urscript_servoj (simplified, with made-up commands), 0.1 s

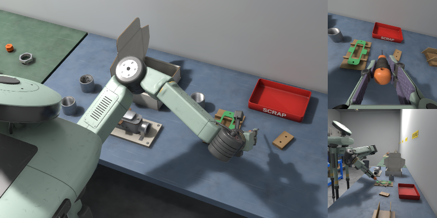R joints 9 115 89 109 112 102 -123, 596 -438 128, 76 -7 -64, 6 -98 18, 31. Torso joints 591. Base. Camera -346 -634 1249, 61 31 -72, 41 -91 -5
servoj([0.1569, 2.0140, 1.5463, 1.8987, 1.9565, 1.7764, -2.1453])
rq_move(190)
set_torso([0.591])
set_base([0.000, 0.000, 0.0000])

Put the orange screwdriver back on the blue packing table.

servoj([0.1782, 1.9839, 1.5981, 1.9257, 1.9980, 1.7670, -2.1843])
rq_move(255)
